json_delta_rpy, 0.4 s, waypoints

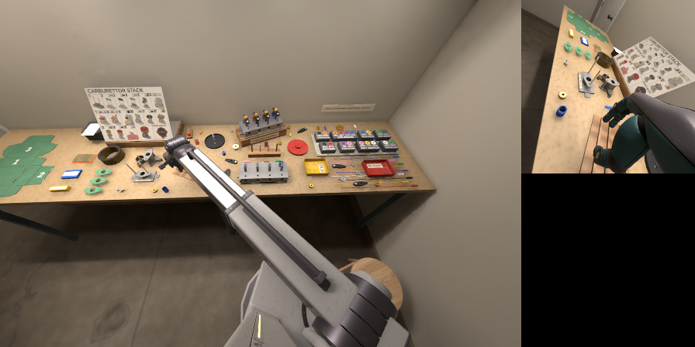R 368 760 997, -1 -1 -100, 30 95 -2, 42, tips 15 19 122, 24 76 123, 6 76 123, -8 32 78, -18 32 70. Base. Camera 21 198 1678, 54 19 -82, 34 -94 0

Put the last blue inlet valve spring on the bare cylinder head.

{"arm": {"position": {"x": -63.3, "y": 53.1, "z": -41.3}, "rotation": {"roll": 0.4, "pitch": 0.1, "yaw": -0.5}, "thumb": {"thumb_x": 0.3, "thumb_y": 0.2, "thumb_z": 0.0}, "index": {"index_x": 0.0, "index_y": -0.3, "index_z": 0.0}, "middle": {"middle_x": 0.0, "middle_y": -0.4, "middle_z": -0.1}, "ring": {"ring_x": -0.8, "ring_y": -0.2, "ring_z": -0.2}, "little": {"little_x": 0.4, "little_y": 0.5, "little_z": -0.2}}}
